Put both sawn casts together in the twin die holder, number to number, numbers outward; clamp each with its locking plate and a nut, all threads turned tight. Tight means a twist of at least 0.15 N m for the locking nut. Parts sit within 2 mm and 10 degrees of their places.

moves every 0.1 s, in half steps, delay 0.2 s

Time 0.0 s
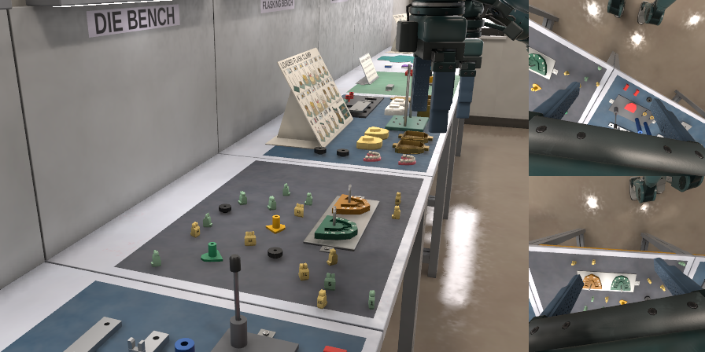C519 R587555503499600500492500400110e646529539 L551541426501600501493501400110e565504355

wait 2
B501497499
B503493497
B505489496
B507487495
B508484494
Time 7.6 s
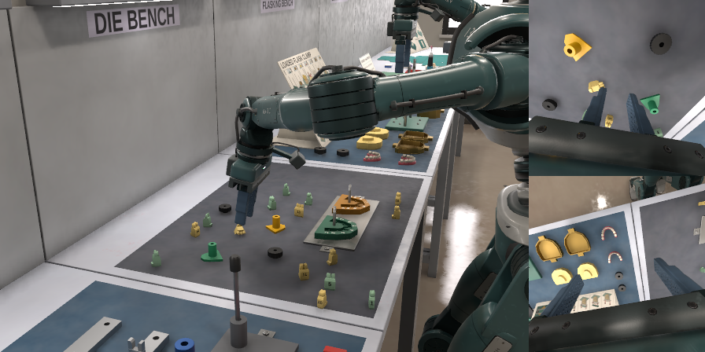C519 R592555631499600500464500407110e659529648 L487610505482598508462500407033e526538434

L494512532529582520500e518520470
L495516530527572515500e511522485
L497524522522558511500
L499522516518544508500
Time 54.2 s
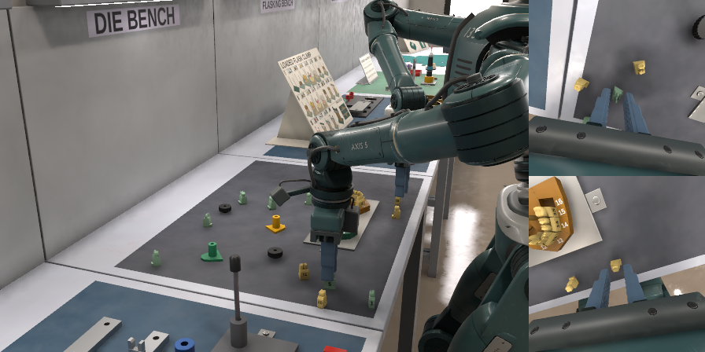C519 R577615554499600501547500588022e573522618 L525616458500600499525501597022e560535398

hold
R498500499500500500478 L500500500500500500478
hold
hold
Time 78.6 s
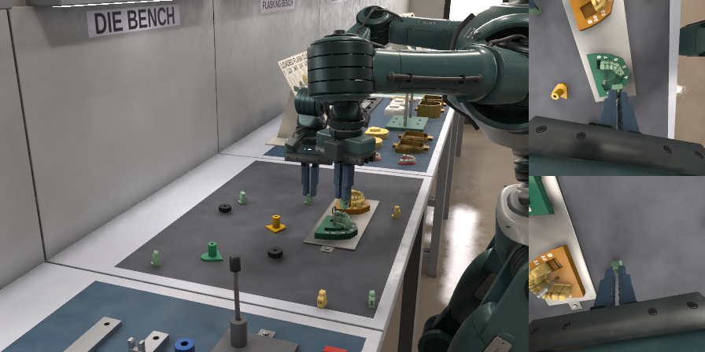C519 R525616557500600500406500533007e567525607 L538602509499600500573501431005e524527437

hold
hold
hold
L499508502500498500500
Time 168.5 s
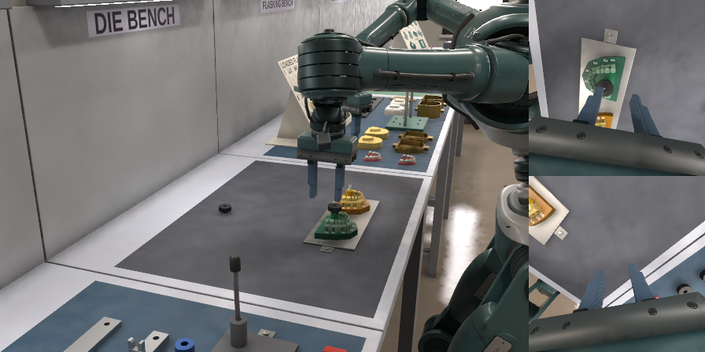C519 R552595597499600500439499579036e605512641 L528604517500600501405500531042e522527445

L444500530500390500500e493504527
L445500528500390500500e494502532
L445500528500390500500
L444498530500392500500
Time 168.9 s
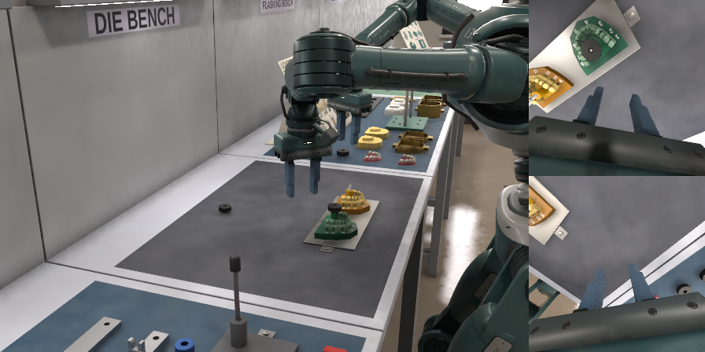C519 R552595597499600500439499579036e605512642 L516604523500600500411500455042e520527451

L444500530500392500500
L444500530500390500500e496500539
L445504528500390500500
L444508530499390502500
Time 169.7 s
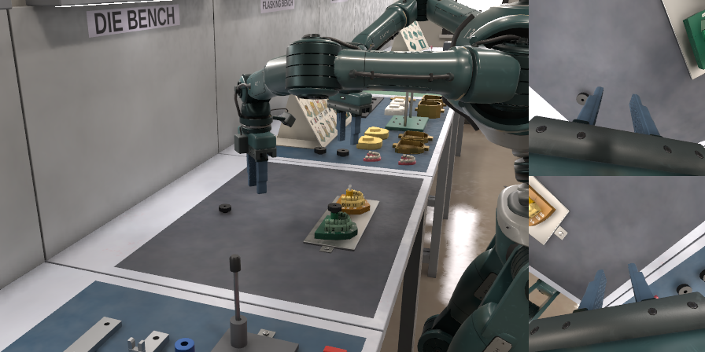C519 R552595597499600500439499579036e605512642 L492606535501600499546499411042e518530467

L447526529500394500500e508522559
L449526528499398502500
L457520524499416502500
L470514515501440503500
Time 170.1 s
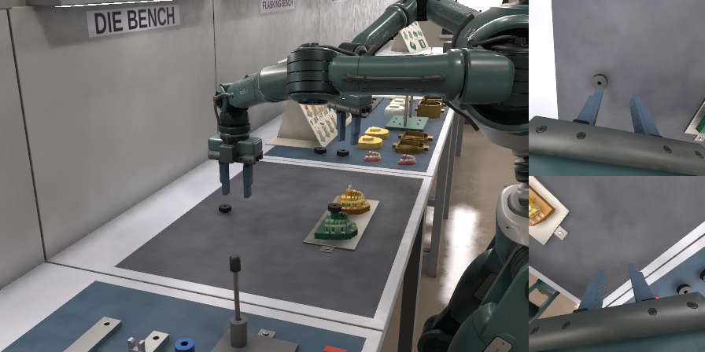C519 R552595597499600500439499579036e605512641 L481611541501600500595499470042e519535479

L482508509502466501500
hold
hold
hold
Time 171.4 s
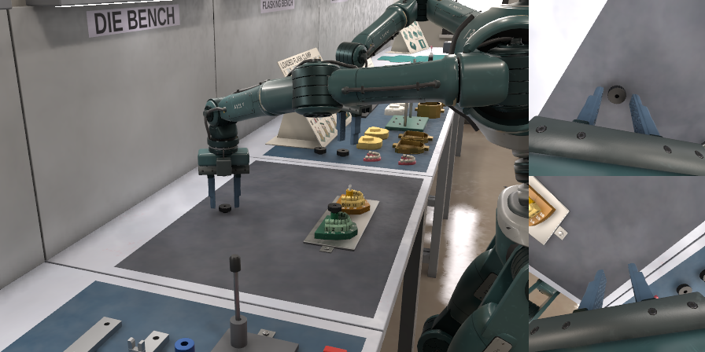C519 R552595597499600500439499579036e605512642 L475620543500600500600500508042e522543489

hold
hold
L502500501500500500460
L502500501500500500460
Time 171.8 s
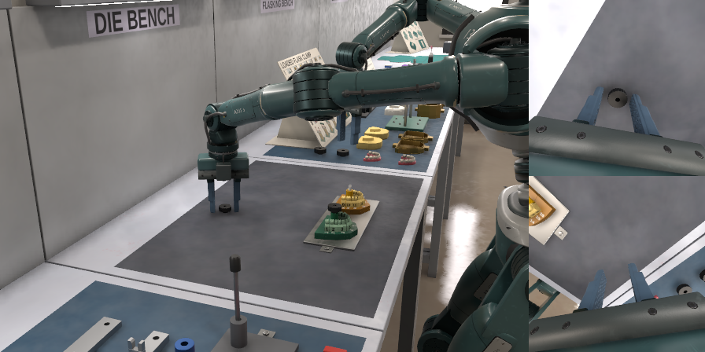C519 R552595597499600500439499579036e605512642 L475622543500600500600500509042e522544489

L500500500500500500460
hold
hold
hold
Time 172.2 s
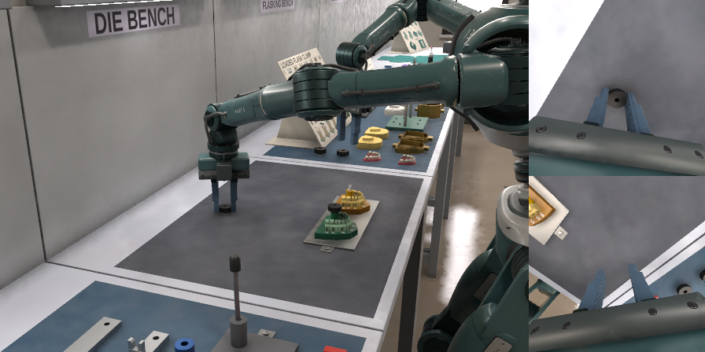C519 R552595597499600500439499579036e605512642 L475622543500600500600500508026e522544489

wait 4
L516484501500506500500
L537466502500512500500
L563444499500522500500e482444450
L587430499498528499500e487432448
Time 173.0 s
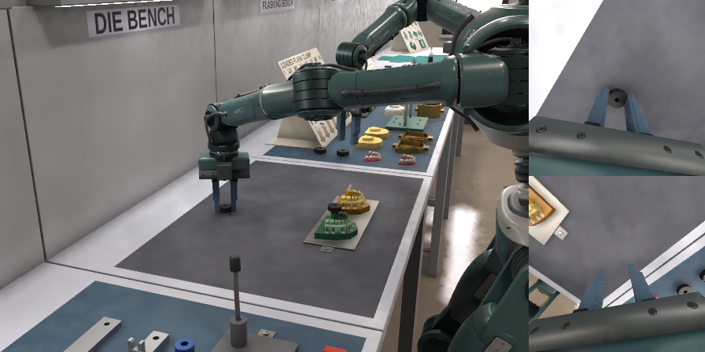C519 R552595597499600500439499579036e605512642 L477621543500600500600500507025e522543488

L608426499499534497500e492430453
L623432502501540498500
L634454501501546498500
L638474502500546500500
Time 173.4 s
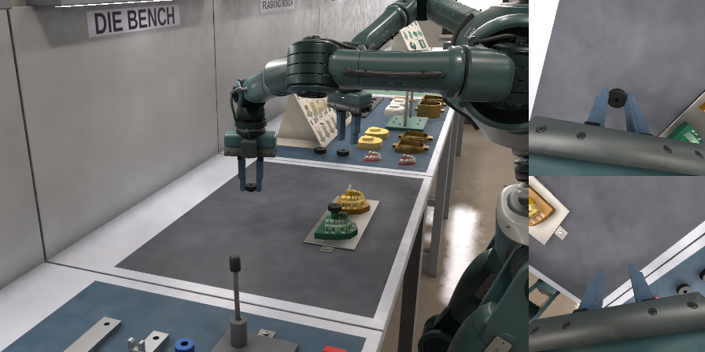C519 R552595597499600500439499579036e605512642 L490609544499600500600501491025e519530477

L639494501498546499500e503482505
L640502501499546497500e504486520
L628508501499544497500e504492527
L607514501501536498500e505500531
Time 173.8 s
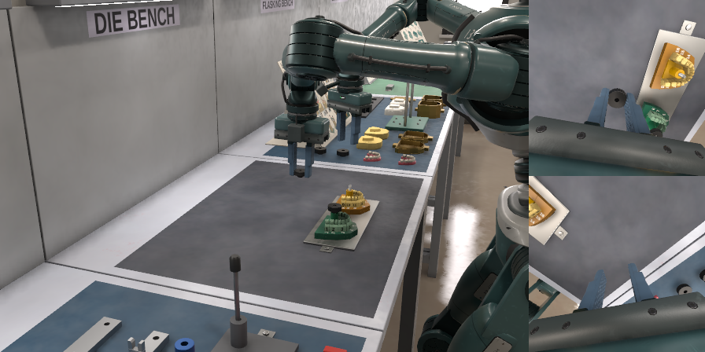C519 R552595597499600500439499579036e605512642 L521601545499600501590501456025e519523474

L573516501501524498500
L542514501501512498500
L515508500500506500500
L504504501500502500500
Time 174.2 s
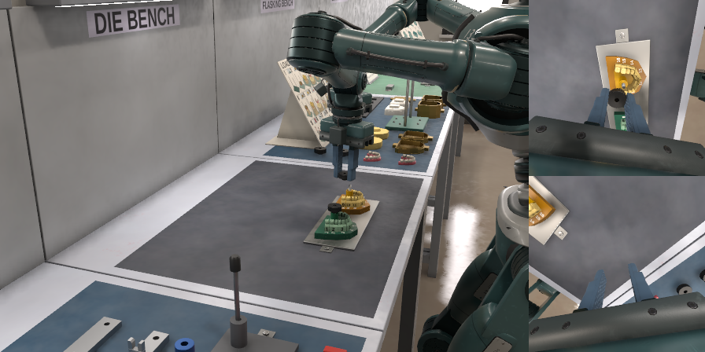C519 R552595597499600500439499579036e605512642 L544603546500600501576501435025e520523479

hold
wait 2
L500502500
L500504500
L500508500
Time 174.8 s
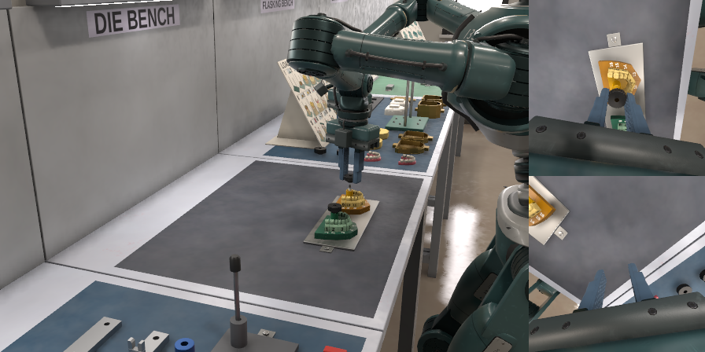C519 R552595597499600500439499579036e605512642 L546604546500600501574501433025e520523480

L500512500
L500514500
L500514500
L500510500
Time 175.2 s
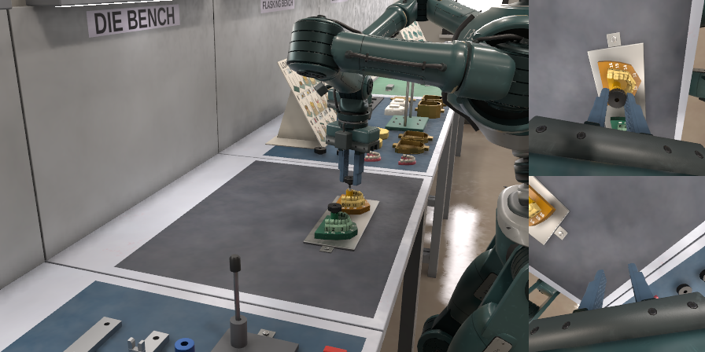C519 R552595597499600500439499579036e605512642 L546605546500600501574501433025e520524481

L500508500
L500504500
hold
hold
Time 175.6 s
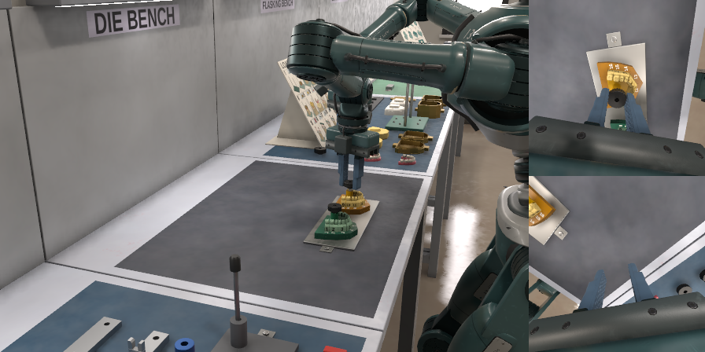C519 R552595597499600500439499579036e605512642 L546608546500600501574501433025e520526481

L500500500500544500500
L500500500500590500500e500498500
L500500500500612500500
L500500500500614500500
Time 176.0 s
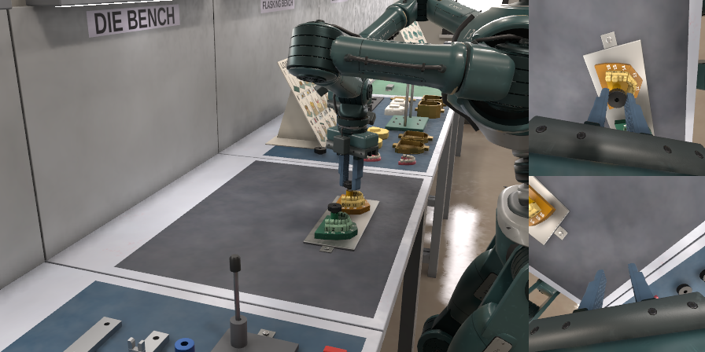C519 R552595597499600500439499579036e605512642 L546608546500600501559501419025e520526481

L500500500500614500500e500498500
L500500500500614500500
L500500500501614503500
L500500500501614503500e501498503
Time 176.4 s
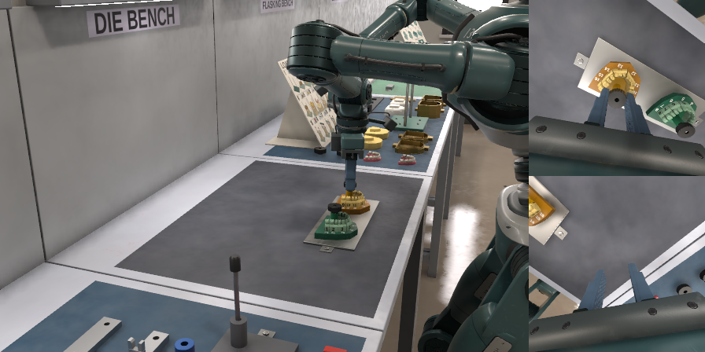C519 R552595597499600500439499579036e605512642 L546608546501600501491501400025e520526481

L501500498501614503500
L501500498501614503500
L501500498499614502500e500498500
L501500498499614502500
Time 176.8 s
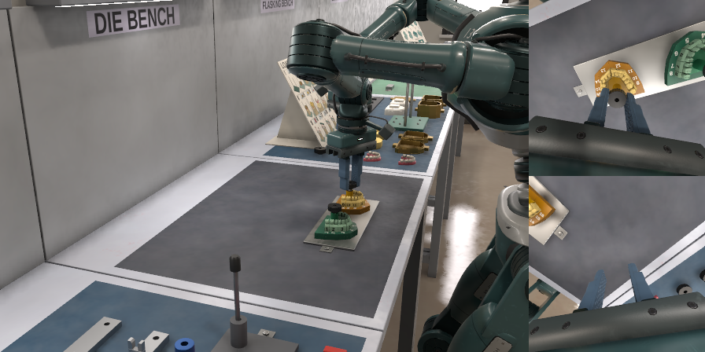C519 R552595597499600500439499579036e605512641 L546608546500600501415501447025e520526481

L499500497499614502500e501496503
L499502497499614502500
L499502497501614503500
L499502497501614503500e501496503
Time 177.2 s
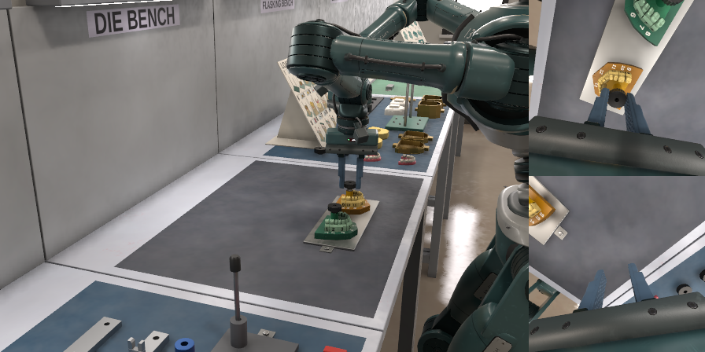C519 R552595597499600500439499579036e605512642 L546608546501600501401500516025e520526481

L498502499501614503500
L498502499501616503500
L498502499501614503500
L498502499501614503500e501496503
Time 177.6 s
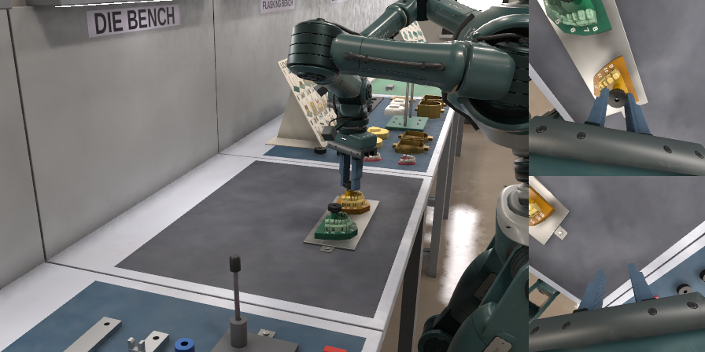C519 R552595597499600500439499579036e605512642 L546608546501600501453500588025e520525481

L498502499503614503500
L498502499503614503500
L498502499503614503500e499498496
L498502499501614503500
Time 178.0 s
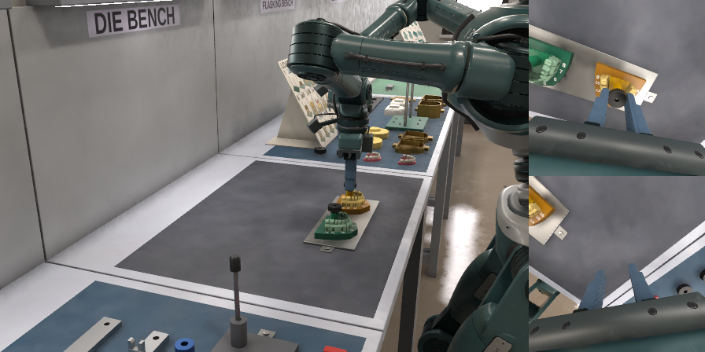C519 R552595597499600500439499579036e605512641 L546608546500600500533499594025e520525482

L498502499501614503500
L498502499502614501500e501498503
L498502499501614503500
L500502500501606503500
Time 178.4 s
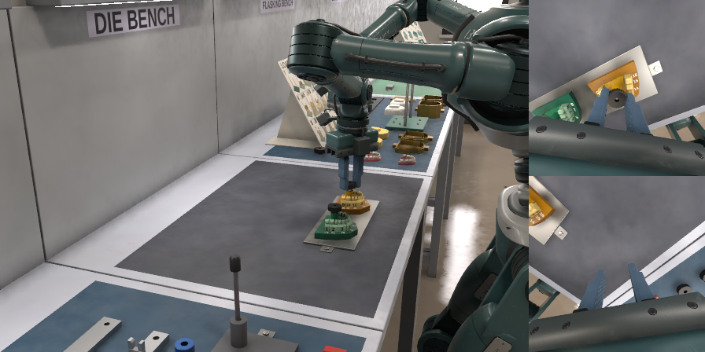C519 R552595597499600500439499579036e605512642 L546608546500600501592500540025e520526481

L500502500502568501500
L500502500500528500500
hold
hold
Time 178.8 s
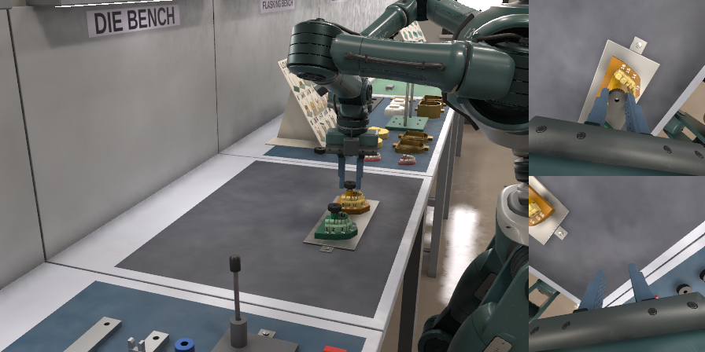C519 R552595597499600500439499579036e605512642 L546609546500600501598500480025e520525481

L500502500500454500510
L500502500500408500500e501496503
L500500500500386500500
L500498500500386500500
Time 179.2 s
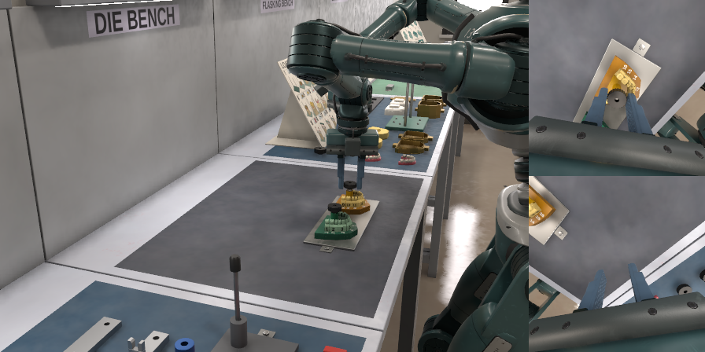C519 R552595597499600500439499579036e605512642 L546609546500600501600500500034e520526481

L500500500500384500500e499500497
L500500500500384500500
L500500500500386500500e500498500
L500500500501386498500
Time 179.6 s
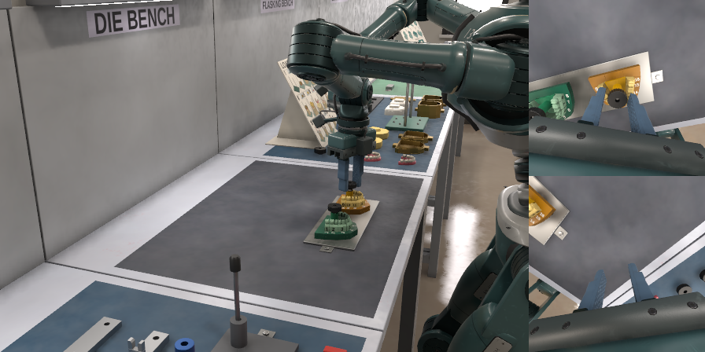C519 R552595597499600500439499579036e605512642 L546609546500600501567500574035e520525481

L500500500501386498500e501496503
L500500500499384497500
L499500502498384499500
L500500500498386499500
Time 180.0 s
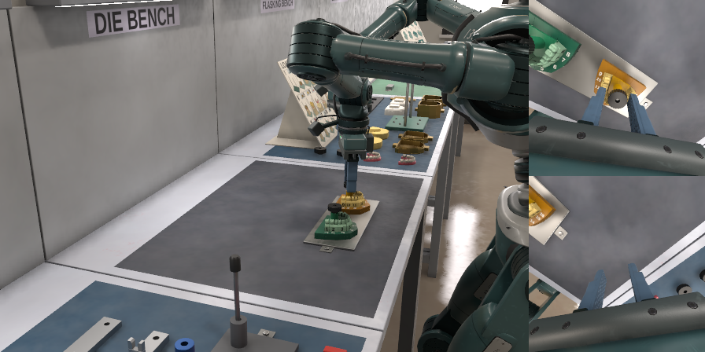C519 R552595597499600500439499579036e605512642 L546609546500600501491499600035e520525481

L500500500500386500500e500498500
L500500500500384500500
L500500500500386500500
L500500500501386498500e499498496
